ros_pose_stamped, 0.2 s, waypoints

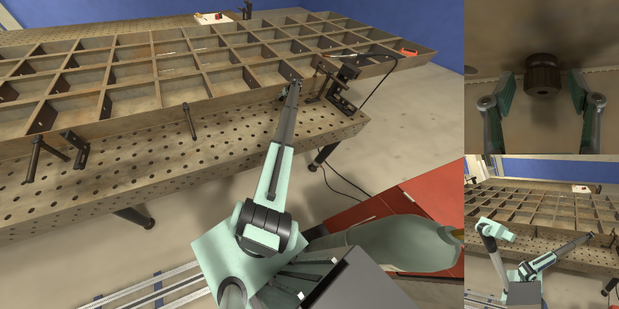R 760 -872 30, 49 -19 -85, 37 93 0, 60. Base. Camera 16 130 823, 49 -32 -81, -55 -84 0
pose: {position: {x: 0.7600, y: -0.8719, z: 0.0295}, orientation: {x: 0.183, y: 0.945, z: -0.050, w: 0.267}}
gripper: {position: 0.0604}
base: {forward: 0.0000, left: 0.0000, turn_left: 0.000}

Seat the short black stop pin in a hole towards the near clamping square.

pose: {position: {x: 0.7646, y: -0.8732, z: 0.0224}, orientation: {x: 0.187, y: 0.944, z: -0.053, w: 0.266}}
base: {forward: 0.0000, left: 0.0002, turn_left: 0.000}
